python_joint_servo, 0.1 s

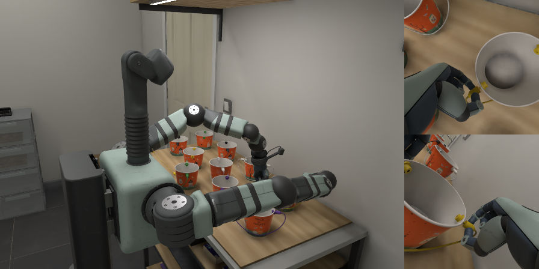R joints 97 11 42 35 -17 -39 -55, 719 -44 86, 17 35 -92, 53 75 39, 1, tips 12 29 90, 15 46 92, 6 38 53, -9 36 47. L joints 119 2 48 67 53 -35 51, 593 27 85, -6 -63 -77, -36 -71 61, 1, tips 14 -28 90, 15 -46 92, 6 -38 53, -8 -36 47. Torso joints 705. Base. Camera -181 -767 677, 47 82 -32, 87 -50 2
right.servo_j([1.697, 0.187, 0.731, 0.619, -0.289, -0.675, -0.966])
right.gripper.move(0.001)
right.move_thumb(0.012, 0.029, 0.090)
right.move_index(0.015, 0.046, 0.092)
right.move_middle(0.006, 0.038, 0.053)
right.move_ring(-0.009, 0.036, 0.047)
left.servo_j([2.085, 0.044, 0.845, 1.174, 0.930, -0.605, 0.897])
left.gripper.move(0.001)
left.move_thumb(0.014, -0.028, 0.090)
left.move_index(0.015, -0.046, 0.092)
left.move_middle(0.006, -0.038, 0.053)
left.move_ring(-0.008, -0.036, 0.047)
torso.move(0.705)
base.move(0.000, 0.000, 0.000)

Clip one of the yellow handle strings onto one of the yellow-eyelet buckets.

right.servo_j([1.709, 0.150, 0.705, 0.588, -0.241, -0.715, -0.949])
right.gripper.move(0.000)
right.move_thumb(0.017, 0.044, 0.083)
right.move_index(0.019, 0.030, 0.080)
left.servo_j([2.100, 0.012, 0.830, 1.184, 0.941, -0.570, 0.902])
left.gripper.move(0.000)
left.move_thumb(0.016, -0.043, 0.083)
left.move_index(0.020, -0.030, 0.079)
